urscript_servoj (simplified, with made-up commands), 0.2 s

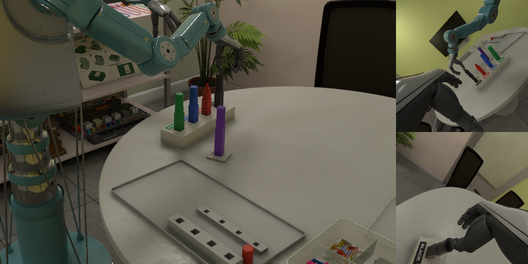R joints 52 12 -33 70 11 -77 37, 643 -184 180, 0 1 -100, 98 -20 -1, 35, tips 14 22 125, 21 72 125, 4 72 125. L joints 68 23 -52 56 101 -69 -65, 590 103 235, 4 -26 -97, -16 95 -26, 96, tips 15 12 123, 21 -106 124, 4 -106 125. Torso joints 353. Base. Camera -444 -1375 747, 56 69 -45, 78 -62 2
right: servoj([0.9143, 0.2114, -0.5675, 1.2290, 0.1908, -1.3435, 0.6485])
right: rq_move(162)
right: set_thumb([0.014, 0.022, 0.125])
right: set_index([0.021, 0.072, 0.125])
right: set_middle([0.004, 0.072, 0.125])
left: servoj([1.1810, 0.4076, -0.9114, 0.9767, 1.7544, -1.2013, -1.1274])
left: rq_move(0)
left: set_thumb([0.015, 0.012, 0.123])
left: set_index([0.021, -0.106, 0.124])
left: set_middle([0.004, -0.106, 0.125])
set_torso([0.353])
set_base([0.000, 0.000, 0.0000])

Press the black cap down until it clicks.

right: servoj([0.8928, 0.2200, -0.5736, 1.2392, 0.1781, -1.3324, 0.6570])
right: rq_move(157)
right: set_thumb([0.016, 0.020, 0.126])
right: set_index([0.021, 0.071, 0.125])
right: set_middle([0.004, 0.071, 0.125])
left: servoj([1.1865, 0.4006, -0.9118, 0.9617, 1.7551, -1.2047, -1.1329])
